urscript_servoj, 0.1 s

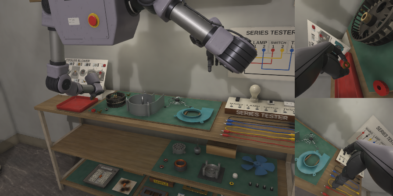R joints -24 56 140 26 -69 43, 380 -360 334, 0 0 -100, 100 0 0, 96, tips 15 -12 123, 26 105 124, 5 106 125, -16 106 122, -40 102 103. L joints -12 9 81 -45 -40 35, 395 432 78, -2 51 -86, -98 -20 -10, 9, tips 14 -29 124, 22 -63 125, 5 -44 64, -12 -42 56, -27 -39 52. Torso joints 650. Base. Camera -780 -589 667, 82 42 -38, 43 -90 -8
servoj([-0.4205, 0.9823, 2.4396, 0.4473, -1.2033, 0.7465]) # right
rq_move(0) # right
set_thumb([0.015, -0.012, 0.123]) # right
set_index([0.026, 0.105, 0.124]) # right
set_middle([0.005, 0.106, 0.125]) # right
set_ring([-0.016, 0.106, 0.122]) # right
set_little([-0.040, 0.102, 0.103]) # right
servoj([-0.2095, 0.1493, 1.4149, -0.7811, -0.6945, 0.6090]) # left
rq_move(231) # left
set_thumb([0.014, -0.029, 0.124]) # left
set_index([0.022, -0.063, 0.125]) # left
set_middle([0.005, -0.044, 0.064]) # left
set_ring([-0.012, -0.042, 0.056]) # left
set_little([-0.027, -0.039, 0.052]) # left
set_torso([0.650])
set_base([0.000, 0.000, 0.0000])

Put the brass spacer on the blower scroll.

servoj([-0.4201, 0.9812, 2.4399, 0.4462, -1.2043, 0.7456]) # right
servoj([-0.2673, 0.1299, 1.6616, -0.4780, -0.8228, 0.4159]) # left
rq_move(255) # left
set_thumb([0.016, -0.039, 0.121]) # left
set_index([0.021, -0.054, 0.122]) # left
set_middle([0.005, -0.045, 0.063]) # left
set_ring([-0.011, -0.041, 0.056]) # left
set_little([-0.027, -0.040, 0.051]) # left
